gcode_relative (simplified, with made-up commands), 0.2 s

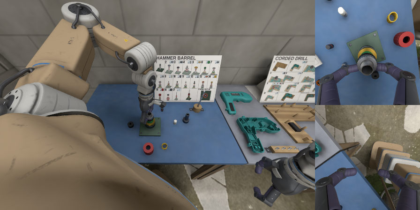R 342 -157 100, 0 0 -100, -99 -12 0, 46, tips 0 -32 130, 0 31 131. L 280 309 96, -1 0 -100, -92 -39 1, 32, tips 0 24 130, 0 -24 130. Base. Head 43 48. Camera 77 57 542, 49 45 -74, 68 -74 0

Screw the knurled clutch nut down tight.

T1 G91 G1 X0.0 Y0.0 Z0.0 A0.0 B0.0 C0.0 S45.6
T2 G91 G1 X-2.0 Y3.3 Z0.2 A0.0 B0.0 C0.0 S16.5
